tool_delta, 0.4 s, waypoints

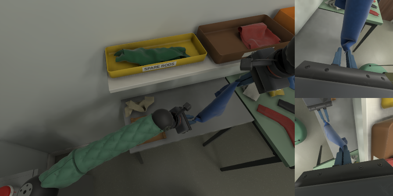R 305 378 290, -8 94 34, -22 -35 91, 2. L 200 631 261, 75 61 25, 28 5 -96, 15. Base. Camera 748, -2 85 52, 100 3 0

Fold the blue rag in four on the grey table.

R500500500500500500498 L500500500500500500518 B500500500
